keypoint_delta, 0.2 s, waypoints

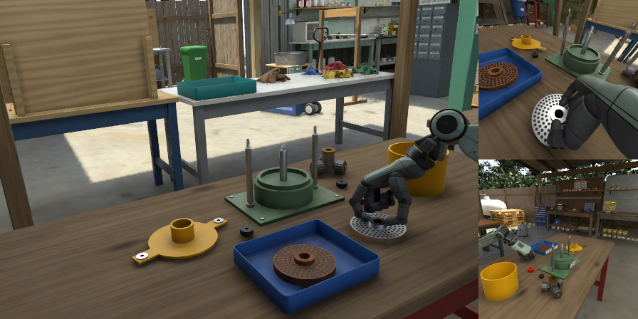R 295 440 807, -18 90 -38, -75 12 65, 19, tips 22 30 130, 23 83 131, 8 54 76, -13 51 68. Camera 459, -1 32 95, 100 4 0

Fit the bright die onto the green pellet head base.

R502485500483503513506498493t503520491i504478489m500499501r500501500
